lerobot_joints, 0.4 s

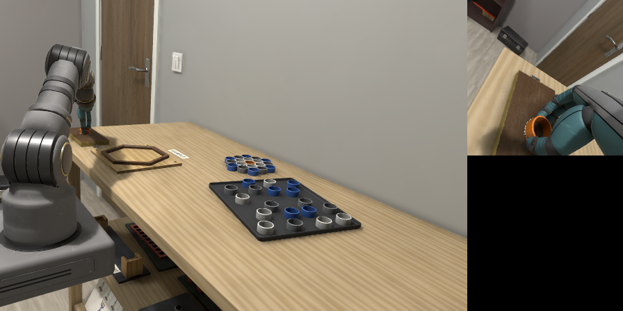R joints -57 47 13 62 -15 36 9, 316 568 30, 0 -1 -100, 44 90 0, 26, tips 12 20 104, 18 58 105, 3 58 105. Torso joints 445. Base. Camera -85 -771 374, 60 75 -28, 79 -60 10
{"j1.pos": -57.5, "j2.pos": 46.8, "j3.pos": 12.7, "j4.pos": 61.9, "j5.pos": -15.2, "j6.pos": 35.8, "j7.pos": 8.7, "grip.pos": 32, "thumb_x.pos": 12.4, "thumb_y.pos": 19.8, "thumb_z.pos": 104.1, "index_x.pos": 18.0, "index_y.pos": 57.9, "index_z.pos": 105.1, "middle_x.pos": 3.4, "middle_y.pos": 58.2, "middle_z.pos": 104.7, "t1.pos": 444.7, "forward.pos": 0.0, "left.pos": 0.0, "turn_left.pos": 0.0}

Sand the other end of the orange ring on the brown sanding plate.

{"j1.pos": -49.8, "j2.pos": 37.0, "j3.pos": 15.2, "j4.pos": 79.2, "j5.pos": -13.0, "j6.pos": 28.4, "j7.pos": 4.5, "grip.pos": 14, "thumb_x.pos": 14.7, "thumb_y.pos": 43.1, "thumb_z.pos": 96.4, "index_x.pos": 17.0, "index_y.pos": 43.4, "index_z.pos": 100.8, "middle_x.pos": 4.0, "middle_y.pos": 50.8, "middle_z.pos": 102.6, "t1.pos": 444.4, "forward.pos": 0.2, "left.pos": -0.1, "turn_left.pos": 0.0}
